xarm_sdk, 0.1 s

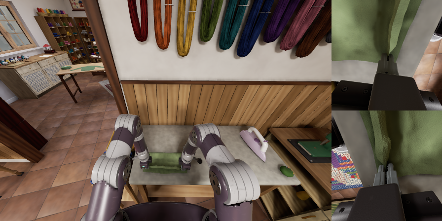R 402 -120 891, -2 6 -100, 100 1 -2, 7. L 411 144 891, -1 -5 -100, -100 0 1, 2. Base. Camera 41 12 1717, 78 0 -63, 0 -100 1
right.set_servo_cartesian([402.3, -120.0, 890.8, -178.7, -3.2, 90.5])
right.set_gripper_position(63)
left.set_servo_cartesian([411.1, 143.6, 891.0, 179.4, -3.0, -89.7])
left.set_gripper_position(20)
base.move(0.0, 0.0, 0.0)

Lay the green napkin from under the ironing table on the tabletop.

right.set_servo_cartesian([396.1, -119.8, 884.1, -178.2, -3.0, 90.5])
right.set_gripper_position(199)
left.set_servo_cartesian([406.3, 143.6, 883.3, 178.8, -2.5, -89.7])
left.set_gripper_position(200)
base.move(-0.2, -0.2, 0.0)
